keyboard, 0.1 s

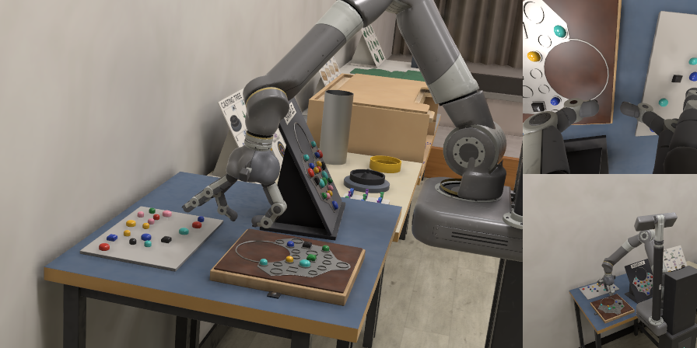R 8 610 1642, -10 99 3, -96 -10 27, 33, tips 0 -29 157, 30 123 158, 0 27 160, -30 119 162. Camera 1525, 2 29 96, 100 -8 0

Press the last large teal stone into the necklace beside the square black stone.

> a20 f1 w12 ring 0 1 -1
